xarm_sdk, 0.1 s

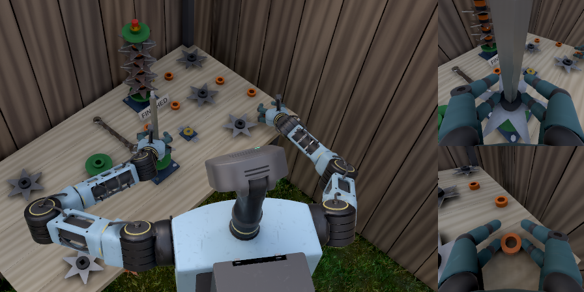R 757 -264 29, 86 10 -50, 11 -99 0, 30, tips 19 -23 131, 19 23 131, -19 24 131, -19 -24 131. L 563 170 152, 84 -21 -50, -24 -97 0, 39, tips 19 28 131, 19 -27 131, -19 -24 131, -19 25 131. Base. Camera -456 191 1429, 60 -14 -79, -15 -99 5
right.set_servo_cartesian([756.8, -264.4, 28.9, 179.8, -59.8, 6.7])
right.set_gripper_position(231)
right.move_thumb(18.6, -23.2, 131.3)
right.move_index(18.6, 23.3, 131.3)
right.move_middle(-18.6, 24.0, 130.9)
right.move_ring(-18.6, -24.0, 131.0)
left.set_servo_cartesian([562.5, 170.1, 151.5, -179.8, -60.0, -14.0])
left.set_gripper_position(295)
left.move_thumb(18.6, 28.2, 131.0)
left.move_index(18.6, -26.7, 130.8)
left.move_middle(-18.6, -24.4, 131.1)
left.move_ring(-18.6, 24.6, 131.2)
base.move(0.0, 0.0, 0.0)

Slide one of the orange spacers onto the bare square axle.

right.set_servo_cartesian([756.5, -265.0, 28.9, 179.8, -59.8, 6.7])
right.set_gripper_position(235)
right.move_thumb(18.6, -24.0, 131.2)
right.move_index(18.6, 23.7, 131.3)
right.move_middle(-18.6, 22.5, 130.6)
right.move_ring(-18.6, -23.0, 130.7)
left.set_servo_cartesian([561.3, 170.7, 116.8, -179.8, -59.8, -13.9])
left.set_gripper_position(408)
left.move_thumb(18.6, 35.4, 130.9)
left.move_index(18.6, -34.8, 130.6)
left.move_middle(-18.6, -1.4, 120.1)
left.move_ring(-18.6, 1.6, 120.2)
base.move(0.0, -0.1, 0.0)
